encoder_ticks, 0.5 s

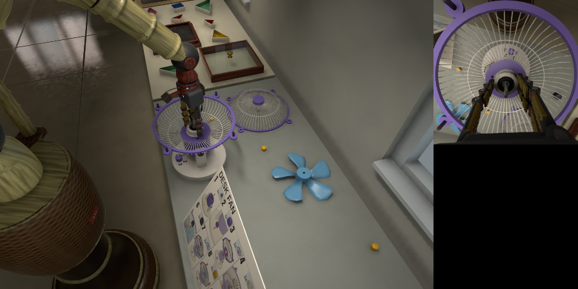R joints -32 19 30 91 0 40 -6, 516 303 954, 0 0 -100, -62 79 0, 55. Torso joints 266. Base. Camera 695 -426 1684, -9 66 -75, 99 9 -5
1683,2265,2387,3083,2046,2503,1980,55,266,0,0,2048

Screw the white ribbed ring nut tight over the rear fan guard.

1680,2266,2389,3079,2046,2505,2785,43,266,0,0,2048
